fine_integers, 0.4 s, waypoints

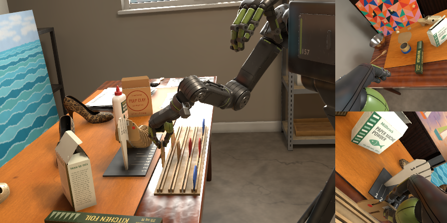R 563 -186 127, -5 -21 -98, 87 -48 6, 0, tips 15 39 125, 24 53 126, 6 55 125, -10 40 65, -21 39 59. L 444 185 483, 0 0 -100, -100 0 0, 96, tips 15 12 123, 21 -106 124, 4 -106 125, -13 -107 122, -28 -104 102. Base. Camera 967 943 625, -34 -89 -31, -92 38 -8
56308,-18622,12692,25667,15057,-2239,18,1464,3888,12453,2403,5350,12574,611,5462,12539,-979,4003,6531,-2131,3890,5928,44386,18517,48341,22197,-22191,-20,9600,1507,1200,12308,2108,-10564,12424,400,-10618,12530,-1252,-10691,12154,-2812,-10436,10222,0,0,0

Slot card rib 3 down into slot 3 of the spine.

57289,-20096,20124,22516,19105,-1797,0,1664,5188,11953,2184,4573,12320,611,4962,12239,-977,4007,6108,-2093,3947,5514,44356,18522,48352,22198,-22194,-30,9600,1507,1200,12308,2108,-10564,12424,400,-10618,12530,-1252,-10691,12154,-2812,-10436,10222,-12,-11,1
